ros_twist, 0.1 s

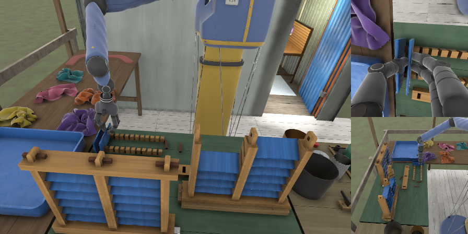R 587 -681 881, 0 -14 -99, 0 99 -14, 3, tips 0 -13 175, 15 13 177, -15 13 177. Base. Camera 1442 -305 1613, -81 -2 -59, -5 100 4

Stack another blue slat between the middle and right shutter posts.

twist: {linear: {x: -0.002, y: 0.007, z: 0.112}, angular: {x: 0.00, y: 0.00, z: 0.00}}
gripper: {position: 0.000}
thumb: {thumb_x: 0.000, thumb_y: 0.000, thumb_z: 0.000}
index: {index_x: 0.000, index_y: 0.000, index_z: 0.000}
middle: {middle_x: 0.000, middle_y: 0.000, middle_z: 0.000}
cmd_vel: {linear: {x: 0.000, y: 0.000}, angular: {z: 0.00}}
